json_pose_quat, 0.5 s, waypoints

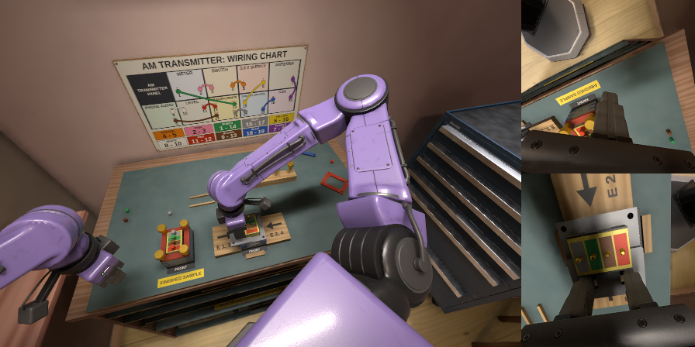R 373 -210 74, -2 -4 -100, -87 49 0, 41. L 430 88 162, 0 0 -100, 91 41 0, 0. Base. Head -43 48. Camera 108 -54 663, 49 -46 -74, -68 -73 0
{"right": {"position": [0.373, -0.210, 0.074], "rotation": [0.021, 0.504, -0.864, 0.013], "gripper": 0.041}, "left": {"position": [0.430, 0.088, 0.162], "rotation": [0.000, 0.543, 0.840, 0.001], "gripper": 0.000}, "base": [0.000, 0.000, 0.000], "head": [-0.755, 0.837]}

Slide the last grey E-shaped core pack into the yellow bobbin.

{"right": {"position": [0.373, -0.210, 0.086], "gripper": 0.037}}
